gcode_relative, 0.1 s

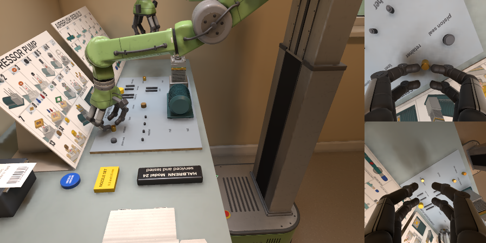R 492 -255 1010, 0 0 -100, -87 49 0, 26, tips 18 -21 147, 18 21 147, -18 21 147, -18 -21 147. L 602 166 826, 9 -7 -99, 64 77 0, 18, tips 18 17 130, 18 -17 131, -18 -17 131, -18 17 131. Base. Camera 389 846 1278, -4 -83 -55, -100 5 0

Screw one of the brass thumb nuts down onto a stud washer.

T2 G91 G1 X0.0 Y0.0 Z0.0 A0.0 B0.0 C0.0 S18.2
